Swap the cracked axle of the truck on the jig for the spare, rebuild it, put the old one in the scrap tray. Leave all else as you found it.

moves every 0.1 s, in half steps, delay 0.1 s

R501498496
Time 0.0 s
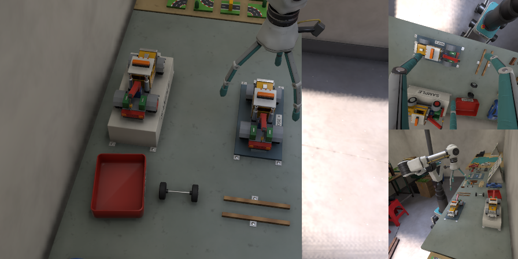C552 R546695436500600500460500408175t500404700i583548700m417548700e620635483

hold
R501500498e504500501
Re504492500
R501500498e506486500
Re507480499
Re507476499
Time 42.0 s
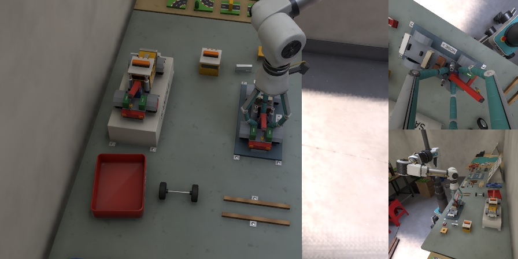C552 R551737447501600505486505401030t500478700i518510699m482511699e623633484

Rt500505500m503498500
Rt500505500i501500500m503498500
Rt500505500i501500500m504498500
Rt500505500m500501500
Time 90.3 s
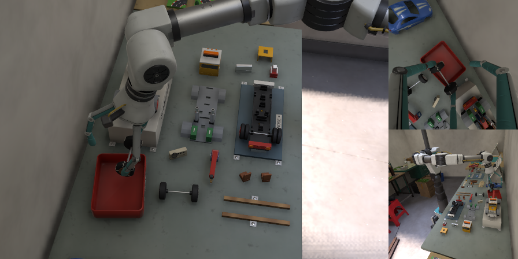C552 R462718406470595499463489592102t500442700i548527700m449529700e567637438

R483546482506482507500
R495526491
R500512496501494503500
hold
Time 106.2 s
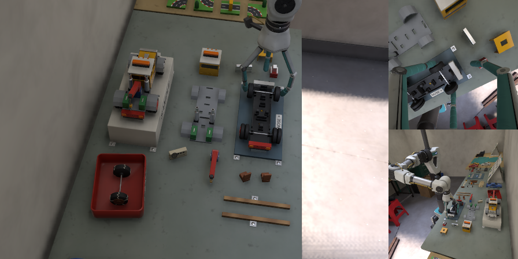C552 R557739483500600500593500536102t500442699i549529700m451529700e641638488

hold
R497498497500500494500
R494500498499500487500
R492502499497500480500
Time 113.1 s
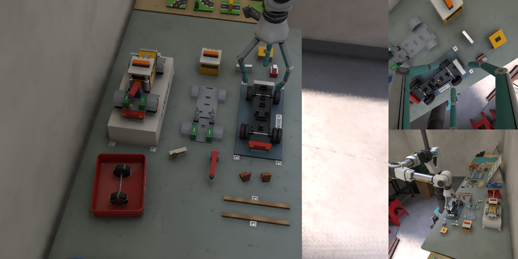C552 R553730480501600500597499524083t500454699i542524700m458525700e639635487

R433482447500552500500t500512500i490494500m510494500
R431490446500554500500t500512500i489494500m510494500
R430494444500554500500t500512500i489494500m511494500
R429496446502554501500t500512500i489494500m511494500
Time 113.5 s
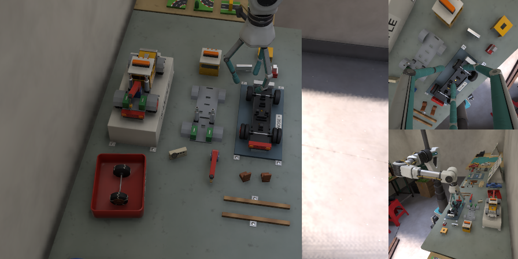C552 R543727472501600500600499496053t500470699i529517700m471517700e629634485

R432498444502552501500t500511500i489494500m511494500
R432498444502552501500t500505500i495497500m505497500
R432502444501552503500t500503500i495497500m505497500
R432504444499552502500i498499499m502498499e430502470
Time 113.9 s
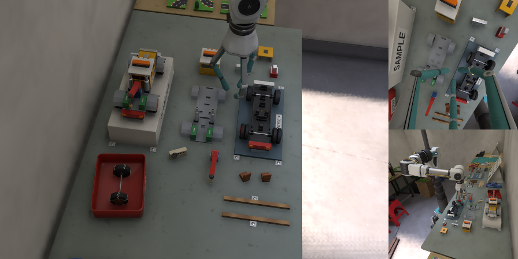C552 R532727464501600500595499469028t500481699i518511700m482511700e618634482

R437512449499550502500t500502499i498499499
R444516456500546500500i498499499m502499499
R460520466502536501500t500501500
R474518479502526501500
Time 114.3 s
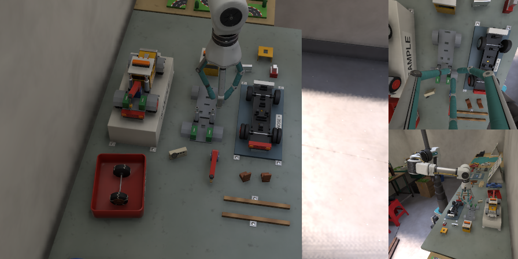C552 R522729457501600500584499445022t500484699i515509699m484509699e607634477

R488512487501516503500
R498506495t500499501i500500501m500500501
Rt500499500
hold
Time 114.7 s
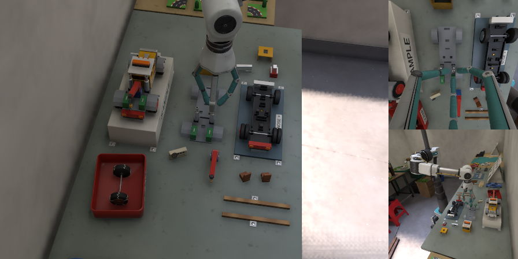C552 R519731455500600500578500438022t500483700i515509699m485509699e603636475

R501498498500500500500
hold
hold
R501508496
R501522496
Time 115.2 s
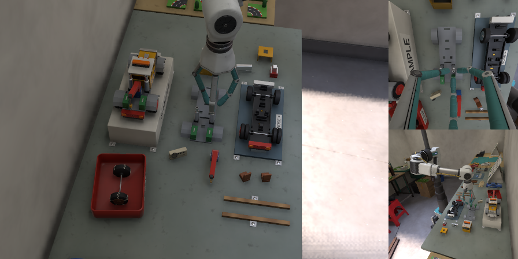C552 R519732456500600500578500438022t500483699i515509700m485509700e603636475

R501542496
R501554498
R503552499
R503540499
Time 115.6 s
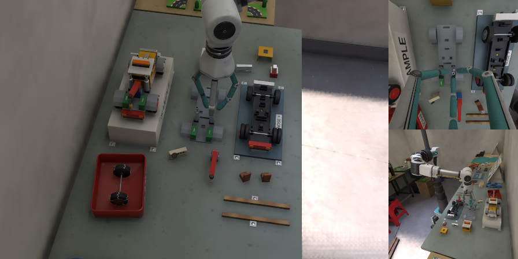C552 R519737455500600500578500438022t500483699i515509700m485509700e603638475

R501522498
hold
hold
Rt500502500i497498500m503498500
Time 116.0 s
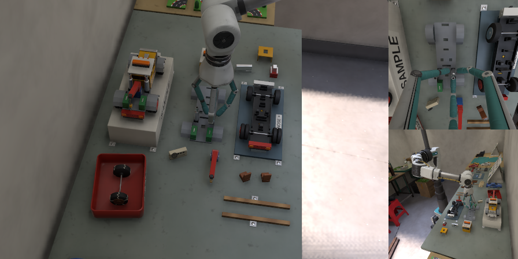C552 R519742456500600500578500438022t500483699i515509700m485509700e602641474

Rt500504500i496497500m505497500
Rt500504500i495497500
R501498498t500504500i496498500m504498500
Rt500504500
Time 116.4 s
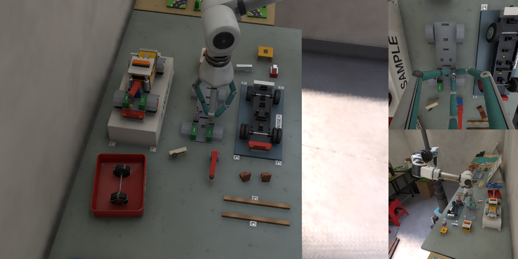C552 R519742455500600500578500438013t500486699i511506700m489506700e602641474

Rt500503499i494497498m506496498
Rt500508496i486492494m514492494
Rt500514494i479488490m521488490
Rt500515494
R501490496
R501486496i480488490m520488490
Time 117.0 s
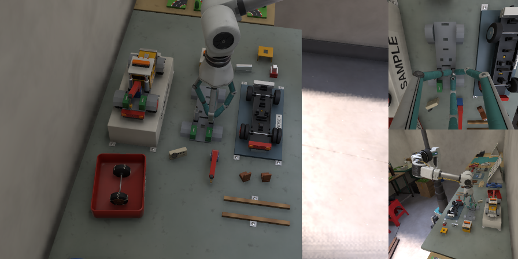C552 R519743456500600500578500438007t500490698i508505699m492505699e602641474

R501482496i479488490m521488490
R501482498t500515494
R503486499t500516494
Ri478487489m522488489
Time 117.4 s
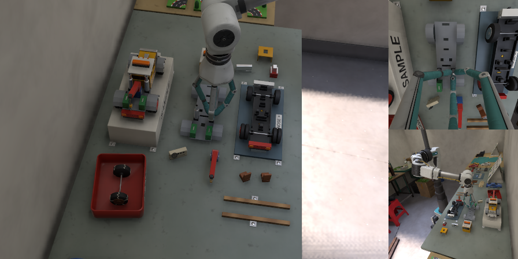C552 R519741456500600500578500438007t500490698i508505699m492505699e602640475

hold
hold
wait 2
R501484496
R501470496
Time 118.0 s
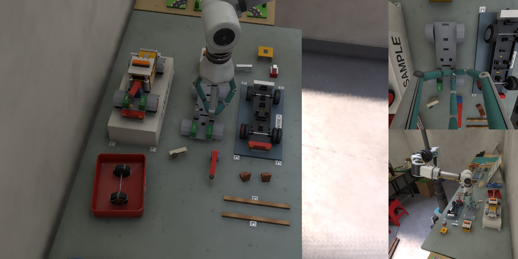C552 R520740456500600500578500438006t500490698i508504699m492505699e603640475

R509442495
R522420494
R552416489
R584430484500498500500m521487489e578458536
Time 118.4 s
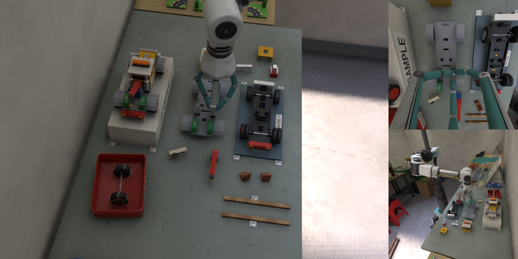C552 R520734455500600500578500438006t500490698i508504699m492505699e604637476

R611454480
R626474477499498502500
R633490476
R628496476
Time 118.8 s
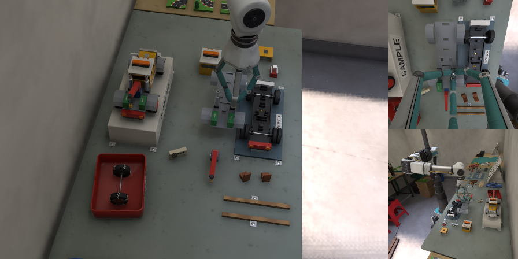C552 R535725453499600500579501438006t500490698i508504699m492504699e617631481

R615504477500498500500
R594512480
R562518486
R534520490
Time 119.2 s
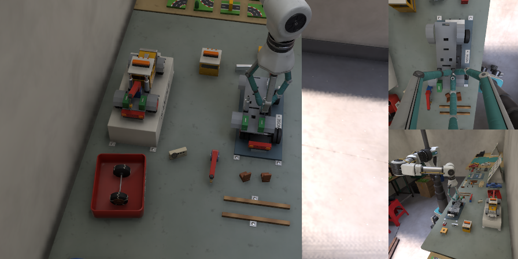C552 R553726450498600500579502439006t500490698i508504699m492504699e632632486

R515514495
R506508496
hold
hold
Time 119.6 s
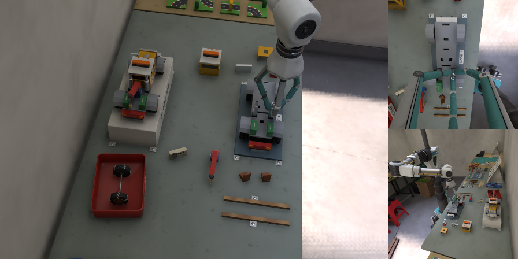C552 R557729449499600500579501439006t500490698i508504699m492504699e635633487

hold
R501502498502500501500
R501506496504498501500
R501510496
R501512496
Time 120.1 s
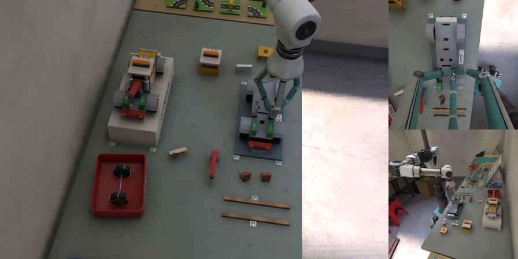C552 R557729450499600501579502439006t500490698i508504699m492504699e635633487

R501510498
R501510498
R501508498
R501508496
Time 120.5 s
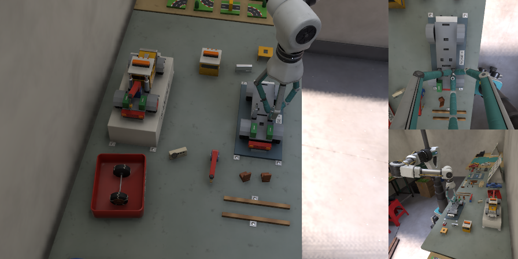C552 R557732450498600501580502440006t500490698i508504699m492504699e635634486

R501508496
R501508496
hold
hold
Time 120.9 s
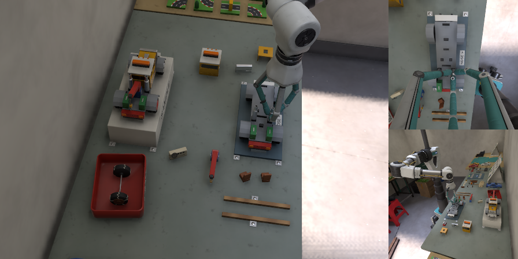C552 R557733449498600501580502440006t500490698i508504699m492504699e634635486

hold
R501498498
hold
hold
Ri479486489m521487490
hold
hold
R501500498
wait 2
Rt500508497i489493495m511493495
Rt500499500i500500501m500500501
Ri501500500m499500500
Rt500499500i501501500m499501500
Rt500498500i501501499m499501499
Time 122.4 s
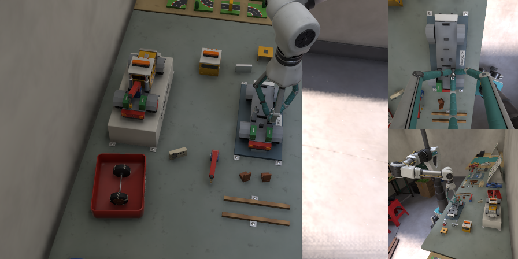C552 R557734449498600501580502440010t500488698i509505699m490505699e634635486

Rt500497500i502501500m498501500
Ri502501500m498501500
Rt500499500i503501500m498501500
R501490496i503502500m497502500
R501476496t500499501
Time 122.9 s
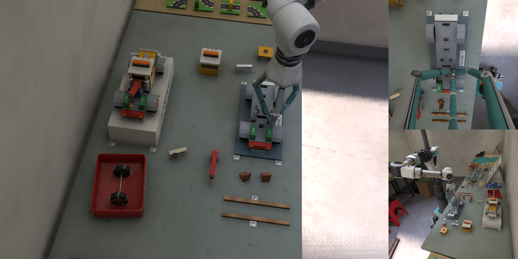C552 R557734450498600501580502440016t500485698i512507699m488507699e634635486

R497450497t500495501i504503501m496503501
R488424493
R460418482500502500500m497502500
R422430469
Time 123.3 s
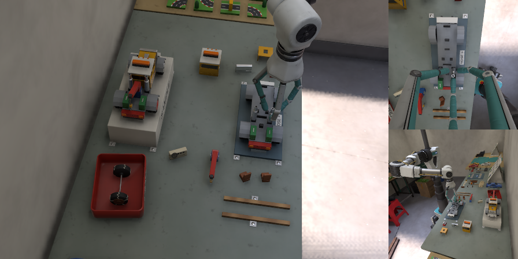C552 R557729449498600501580502440025t500481699i516509699m484509700e635633487

R388454457499504497500e389476470
R365474450
R356486446
R355492443500502500500
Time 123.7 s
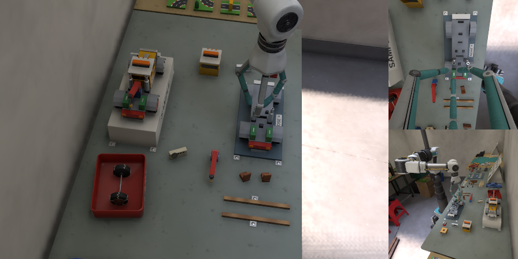C552 R542720444499600501579501439027t500480699i517510700m482510699e621630483

R356498444500504500500
R356510444
R364528447499504502500
R377556452
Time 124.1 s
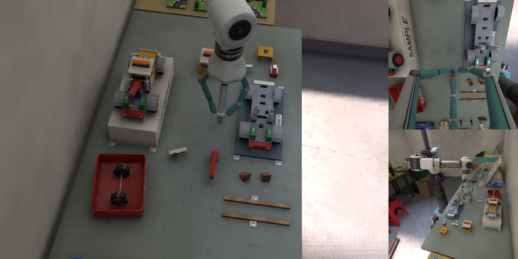C552 R520720437500600501578500437027t500480699i517510700m482510699e599630472

R404580461499504502500
R433592473
R461586484
R482568491
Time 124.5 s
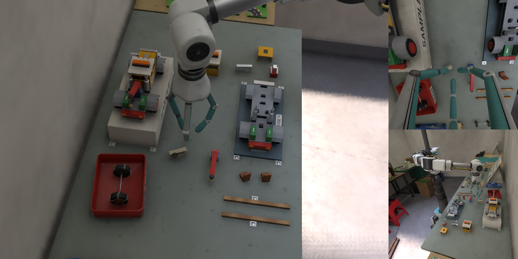C552 R503730430501600500577499436027t500480699i517510700m482510699e584638461

R493544495
hold
hold
hold
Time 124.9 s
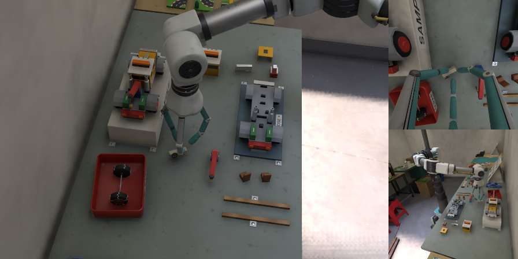C552 R500739429500600500576500436027t500480699i517510700m482510699e582643458

hold
hold
R501506498
R501514498
R501526498
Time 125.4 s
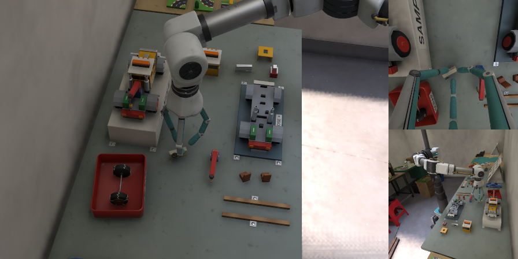C552 R500740430500600500576500436027t500480699i517510700m482510699e582643458

R503534497
R503532497
R501524496
R501514498
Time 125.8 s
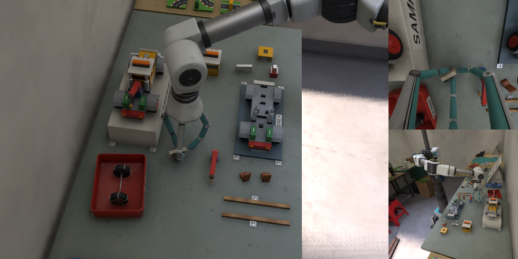C552 R501745430500600500577500436027t500480699i517510700m482510699e581646458

hold
hold
Rt500502500i497498500m502499500
Rt500504500i495497500m504498500
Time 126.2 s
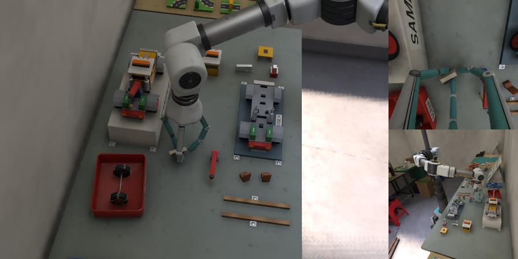C552 R500747430500600500577500436027t500480699i517510700m482510699e581647457

Rt500504500
Rt500504500i495497500m503498500
Rt500504500i495497500m503498500
Rt500504501i495497500m503498501
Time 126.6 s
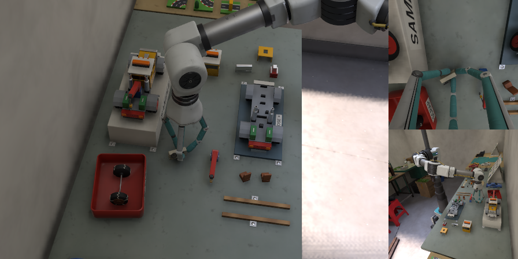C552 R500747430500600500577500436016t500485699i511506700m487508699e581647457

Rt500504500i495497499m503498500
Rt500501500i499500500m504497500
Rt500504498i495497498m505497498
Rt500508497i490494496m510494496
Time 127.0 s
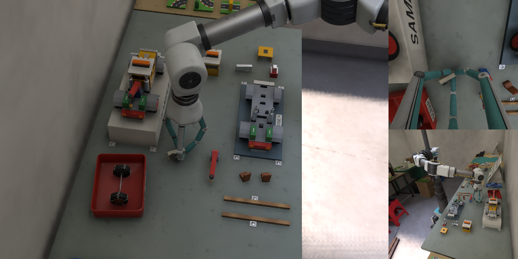C552 R500747430500600500577500436011t500487700i508505700m488507700e581647457

Rt500509497
hold
Rm510494496
Ri490494496
Rm510493495
hold
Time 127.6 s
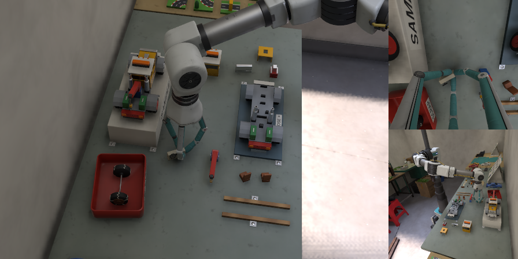C552 R500747430500600500577500436008t500489699i507504699m489507700e581647457

Rt500508497m511493495
R501494496t500509497i489494495
R501484496
R503468499500502500500m511492495
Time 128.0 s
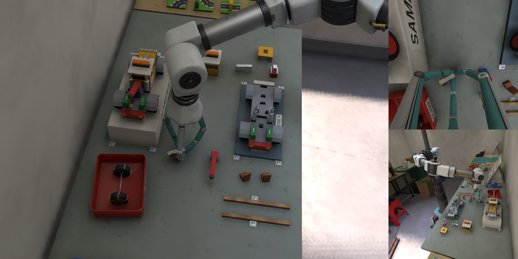C552 R501747430500600500577500436008t500489699i506504699m489506699e581647457

R507438503500508500500i489493495m512492495
R517410507500514500500t500509497
R537394519500520500500t500510497
R564394534500522500500i488493495
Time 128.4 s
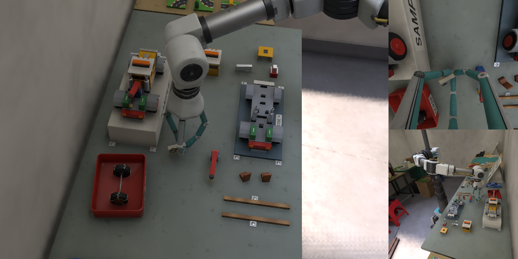C552 R501740430500600500574500433008t500489699i506504699m489506699e583643459

R587412550500524500500m513491495
R606436562498524499500
R617462569498526499500t500510496
R623480574499526497500
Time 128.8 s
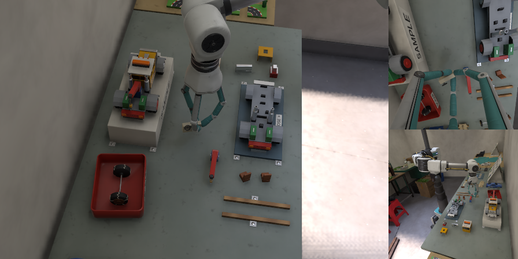C552 R512726437499600500566501425008t500489699i506504699m489506699e594635469

R625490574499526497500e625490565
R626494572499526497500e629492559
R626498572500526500500e634494552
R626502572500524500500
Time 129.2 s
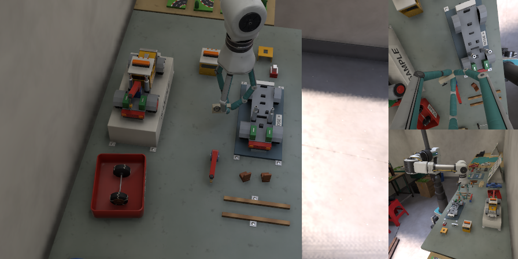C552 R531723449499600499555500416007t500489699i506504699m489506699e613633480

R624510572501524498500
R618522567499524497500
R595538553499522497500
R569552538499518497500
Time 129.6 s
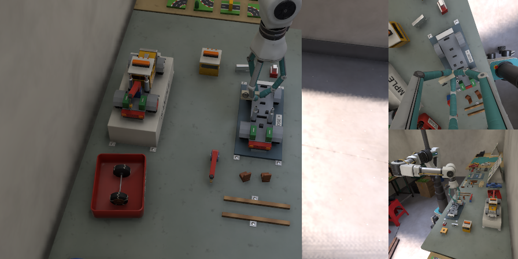C552 R550725460499600499543500410007t500489699i506504699m489506699e634633486

R539550520
R519542507
R508526501
hold
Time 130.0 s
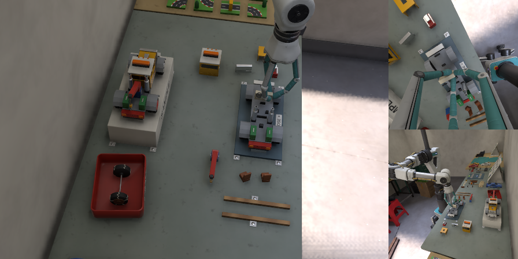C552 R559733465500600498536499407007t500489699i506504699m489506699e642637488

R503504499502500501500
R501498498
hold
hold
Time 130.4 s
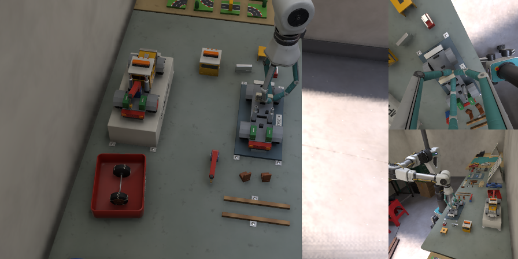C552 R559735465500600499536499407007t500489699i506504699m489506699e642637488

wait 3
R500496496
hold
Rt500509497m513490494
hold
hold
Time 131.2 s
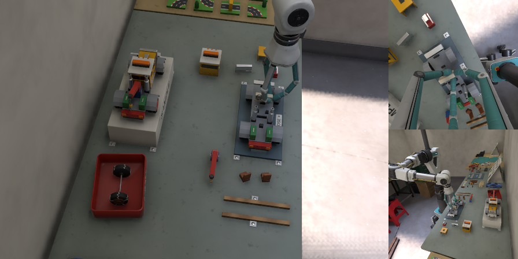C552 R559734465500600499536499407007t500489699i506504699m489506699e642637488

R501500498500498500500
R501502498498496499500
R501506498
R501506498
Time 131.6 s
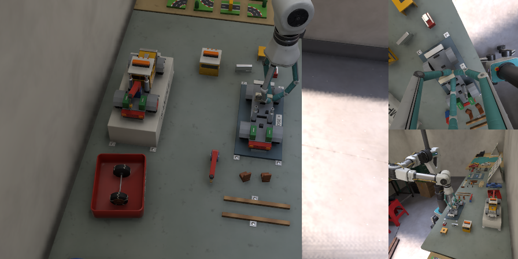C552 R559735465500600499537499407007t500489699i506504699m489506699e642637488

R501506496500498500500
R501506496
R501506496
R501506498
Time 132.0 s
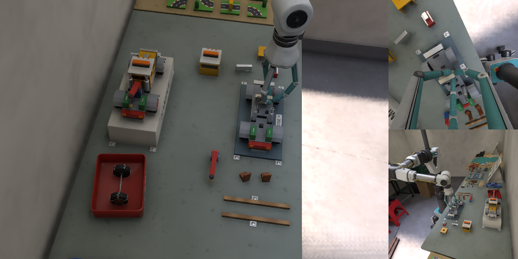C552 R559736465500600498538499408007t500489699i506504699m489506699e641638488

hold
hold
hold
hold
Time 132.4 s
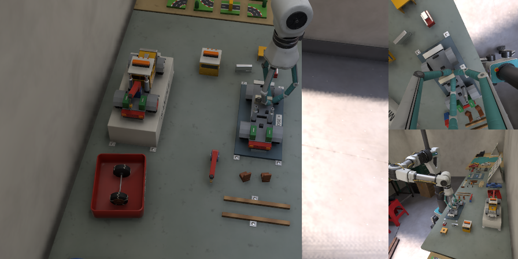C552 R559737465500600498538498408007t500489699i506504699m490506699e641638488

hold
Rt500505499i494496498m507495498
Rt500501500i500500501m501500500
Rt500499500i501500500m499500500
